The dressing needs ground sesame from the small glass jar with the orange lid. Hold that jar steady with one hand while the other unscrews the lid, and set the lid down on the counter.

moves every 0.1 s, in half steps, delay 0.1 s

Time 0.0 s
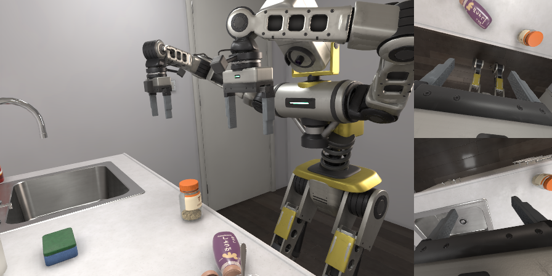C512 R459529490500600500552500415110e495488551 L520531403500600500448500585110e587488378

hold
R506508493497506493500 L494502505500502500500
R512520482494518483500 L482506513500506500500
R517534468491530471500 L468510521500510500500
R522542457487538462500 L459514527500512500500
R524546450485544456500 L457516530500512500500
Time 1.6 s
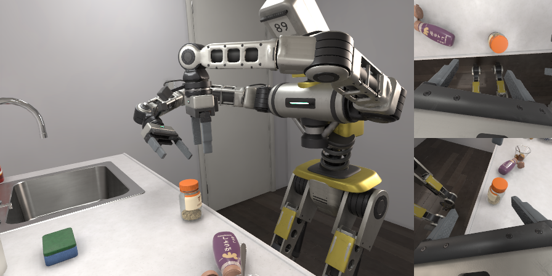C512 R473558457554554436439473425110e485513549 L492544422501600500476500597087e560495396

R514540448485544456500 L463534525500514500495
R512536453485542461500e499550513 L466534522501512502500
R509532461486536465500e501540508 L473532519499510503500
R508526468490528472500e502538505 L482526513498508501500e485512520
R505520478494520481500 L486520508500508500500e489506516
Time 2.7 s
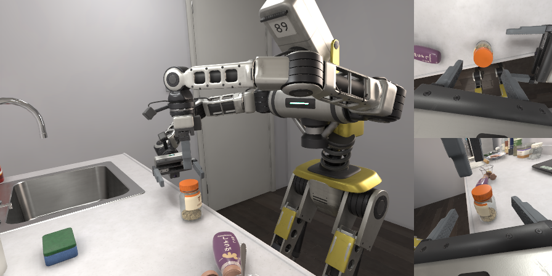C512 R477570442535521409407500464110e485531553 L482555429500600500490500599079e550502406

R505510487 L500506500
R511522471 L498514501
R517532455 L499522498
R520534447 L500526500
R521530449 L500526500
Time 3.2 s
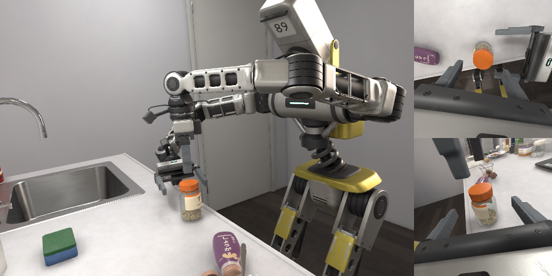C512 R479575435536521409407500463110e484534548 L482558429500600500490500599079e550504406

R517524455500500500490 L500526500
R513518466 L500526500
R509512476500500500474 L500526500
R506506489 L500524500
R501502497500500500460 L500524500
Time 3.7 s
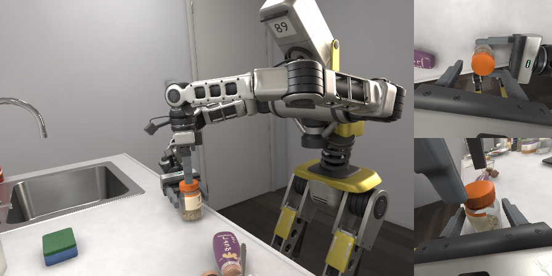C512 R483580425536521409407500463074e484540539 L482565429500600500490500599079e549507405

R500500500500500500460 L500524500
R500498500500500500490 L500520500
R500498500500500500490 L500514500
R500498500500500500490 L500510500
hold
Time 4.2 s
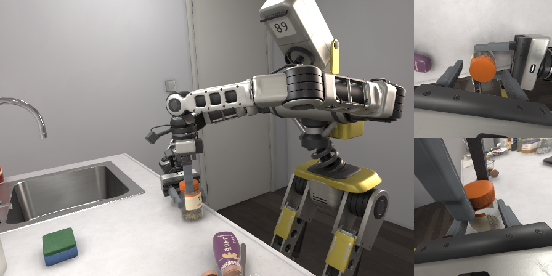C512 R483580425536521409407500463057e484540538 L482570429500600500490500599079e549510404

R500500500
L500500500
hold
L500500500500500500485
hold
L502500499
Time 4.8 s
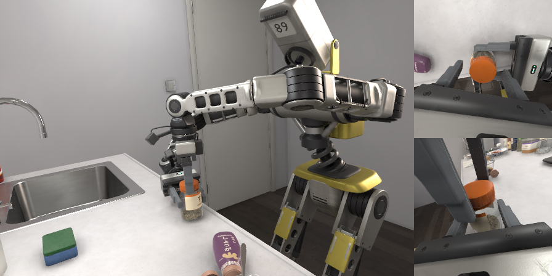C512 R483580425536521409407500463057e484540538 L482571429500600500490500599065e549510404

hold
hold
L500500500500500500460
L500500500500500500460
L500500500500500500490
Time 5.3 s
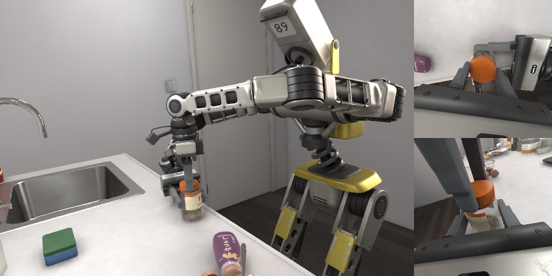C512 R483580425536521409407500463057e484540538 L482571429500600500490500599050e549510404

L500500500500500500490
L500500500500496500490
L500500500500480500500
L500500500500458500500
L500500500500430500500
L500500500501410502500
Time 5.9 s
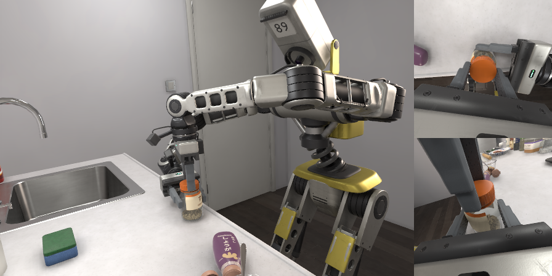C512 R484580425538521410408500461057e483540538 L482571429500600500471500596049e549510404

L500498500501398502500e503486501
L500498500500392500500
L498500501500392500500
L500500500500392500500
L500498500498392501500
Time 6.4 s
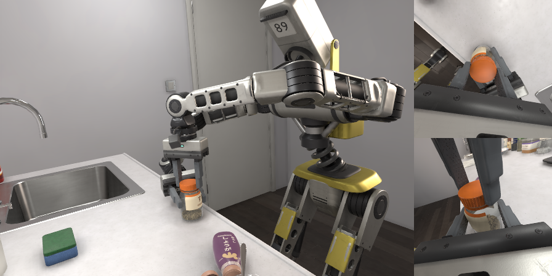C512 R483580425536521409407500463057e484540538 L482571429500600500405500532049e549507405

L500498500498392501500e501482508
L500500500498392501500
L500500500498390501500
L500500500498390501500
L500498500500392500500
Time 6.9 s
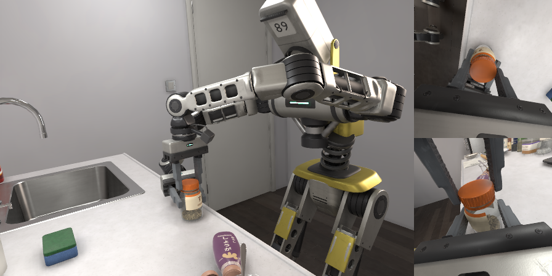C512 R483580425536521409407500463057e484540538 L482570429500600500423500436049e549504407

L502498499500392500500e500482511
L502498499498392501500
L500498500497392499500
L500500500499392498500
L500500500500390500500
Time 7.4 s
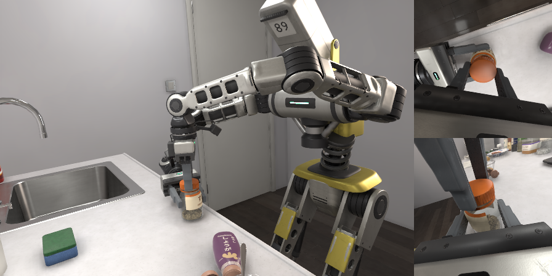C512 R483580425536520409407500463057e484540538 L482570429500600500512500401049e550500409

L502498499498390501500
L503498501497392499500e499494507
L501498502499392498500
L500500500500392500500e498502501
L502500499500392500500
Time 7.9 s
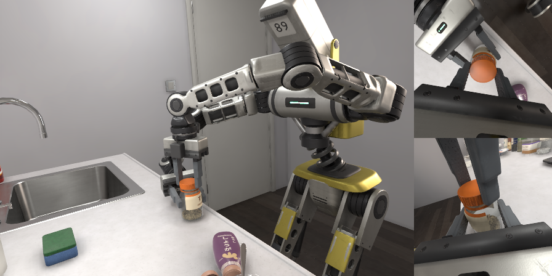C512 R483580425536521409407500463057e484540538 L482570429500600500590500457049e550498411

L503500501500390500500e500500500
L501498502499392498500
L500498500501404497500e499508498
L500498500500422500500
L500496500500454500500
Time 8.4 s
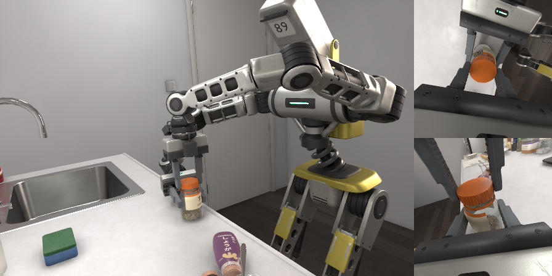C512 R483580425536521409407500463057e484540539 L482570429500600500588500548049e550498411

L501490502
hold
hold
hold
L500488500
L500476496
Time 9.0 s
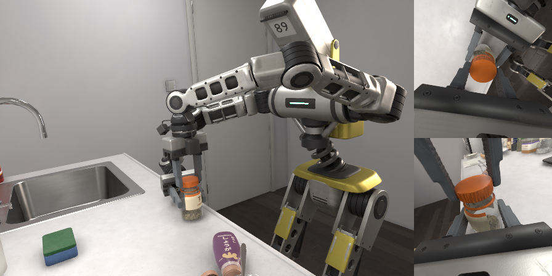C512 R483580425536521409407500463057e484540539 L482568430500600500581500559049e550498411

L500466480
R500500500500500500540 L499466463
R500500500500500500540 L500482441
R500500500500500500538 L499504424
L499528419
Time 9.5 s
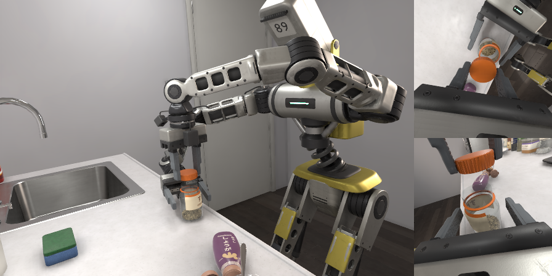C512 R483580425536521409407500463097e484540538 L482562422500600500581500559051e552496408

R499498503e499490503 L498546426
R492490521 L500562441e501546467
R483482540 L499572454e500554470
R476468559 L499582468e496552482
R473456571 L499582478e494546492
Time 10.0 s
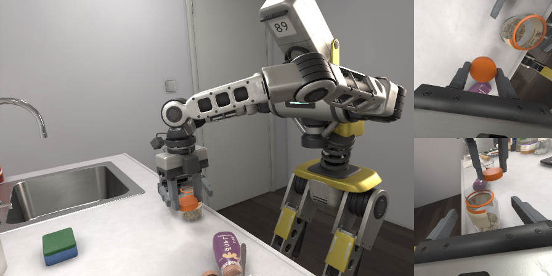C512 R482578430536521409407500463110e483537542 L482575404501600500581499559051e552506400

R474446573 L500570489e495536498
R475442566 L500552496
R480448553500500500500 L499534498
R484458538 L499520498
R493474519 L500510500
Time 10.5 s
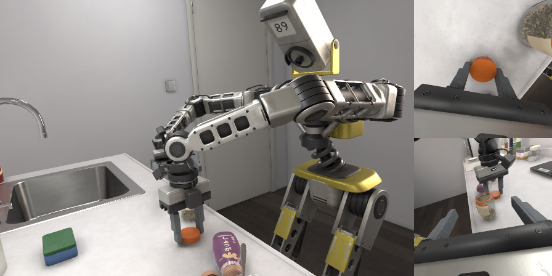C512 R475565447535521409407500464110e486528557 L482591401500600500581500559049e551516399

R498490505
L501506502
hold
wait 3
R497500499
hold
